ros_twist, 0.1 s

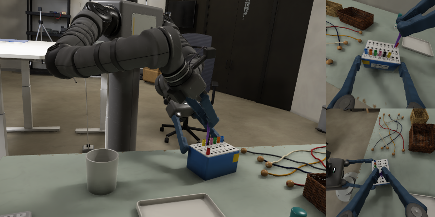R 626 -383 158, 29 62 -73, 91 -42 1, 8. L 592 -330 59, 74 -34 -57, -42 -91 0, 119. Camera 887 -1040 372, -51 82 -27, 83 54 8

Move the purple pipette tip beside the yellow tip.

right_twist: {linear: {x: -0.045, y: 0.024, z: -0.028}, angular: {x: 0.00, y: 0.00, z: 0.00}}
right_gripper: {position: 0.007}
left_twist: {linear: {x: 0.000, y: 0.001, z: 0.000}, angular: {x: 0.00, y: 0.00, z: 0.00}}
left_gripper: {position: 0.108}
